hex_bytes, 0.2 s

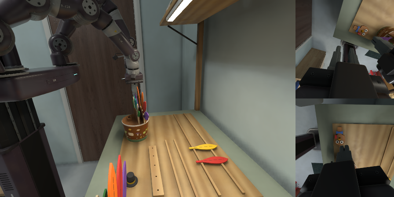R -90 213 800, -5 98 17, 97 0 25, 2. L -136 143 905, -14 99 -4, 25 -1 -97, 24. Base. Camera 413, -2 30 96, 100 6 0

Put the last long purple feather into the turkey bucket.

7FD81080D800800800FFF8057FC802800800800BF6800800800
